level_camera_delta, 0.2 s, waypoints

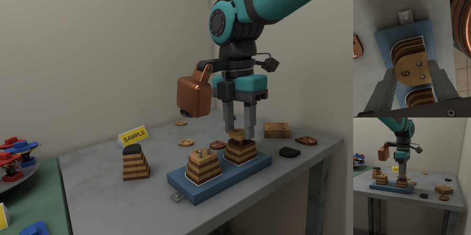R 120 173 448, 0 100 1, 53 1 -85, 46. Camera 263, -3 28 96, 99 11 0

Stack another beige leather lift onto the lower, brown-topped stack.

R500514500499500500489
